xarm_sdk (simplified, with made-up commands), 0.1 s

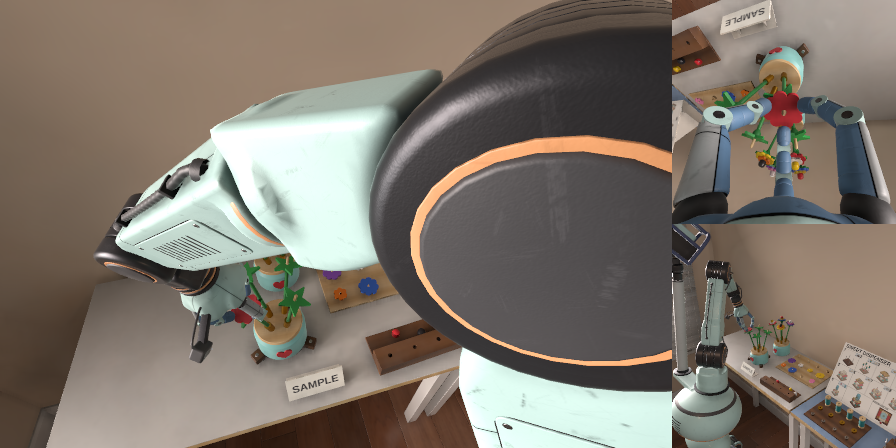R 362 264 1044, 20 -19 -96, 70 72 0, 36, tips 0 -25 146, 23 13 146, -24 13 147. Base. Head -16 46. Camera 50 187 1533, 67 -19 -72, -28 -96 0
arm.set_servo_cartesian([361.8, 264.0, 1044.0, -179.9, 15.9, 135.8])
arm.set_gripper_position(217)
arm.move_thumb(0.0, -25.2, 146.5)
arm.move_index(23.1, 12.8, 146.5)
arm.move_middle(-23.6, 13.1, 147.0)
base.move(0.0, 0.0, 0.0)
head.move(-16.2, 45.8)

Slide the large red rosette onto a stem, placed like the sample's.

arm.set_servo_cartesian([363.5, 262.5, 1037.0, -179.9, 16.0, 135.9])
arm.set_gripper_position(130)
arm.move_thumb(0.0, -14.8, 142.8)
arm.move_index(9.0, 4.9, 140.7)
arm.move_middle(-9.1, 5.2, 140.9)
head.move(-16.1, 45.7)
